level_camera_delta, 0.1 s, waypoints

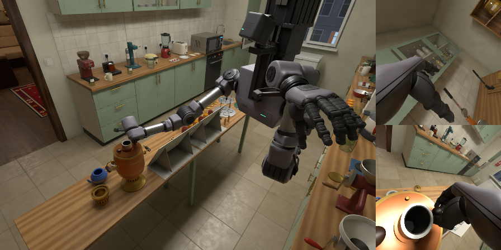R -299 787 983, 0 100 0, -2 0 100, 18, tips 14 33 124, 22 66 125, 5 66 125, -12 43 56, -28 39 51. L 272 249 327, 17 69 -70, 11 69 71, 96, tips 15 12 123, 26 -105 124, 5 -106 125, -16 -106 122, -40 -102 103. Base. Camera 1117, 2 55 83, 100 -4 0

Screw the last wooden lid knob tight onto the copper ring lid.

R500499500500496500485t501500500i500499500m500499500r500499500l500500500 L500500500 B500500500
